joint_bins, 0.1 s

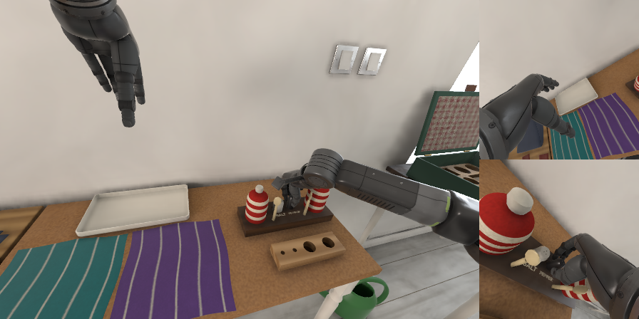R joints 102 67 -88 107 57 -71 45, 568 -368 63, 0 -18 -98, 100 -6 2, 16, tips 14 29 124, 25 59 126, 6 62 125, -10 43 56, -22 42 51. L joints 137 15 -78 75 -95 101 -120, 536 24 384, 0 0 -100, -100 0 0, 96, tips 15 12 123, 21 -106 124, 4 -106 125, -13 -107 122, -28 -104 102. Torso joints 158. Base. Head -19 19. Camera 188 -33 479, 80 -31 -51, -32 -94 7

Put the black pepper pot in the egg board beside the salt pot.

127 128 128 128 127 129 129 3 128 128 128 128 128 128 128 128 128 128 128 128 128 128 128 128 128 128 128 128 128 128 255 128 128 128 128 128 128 128 128 128 128 128 128 128 128 128 128 128 128 128 128 128
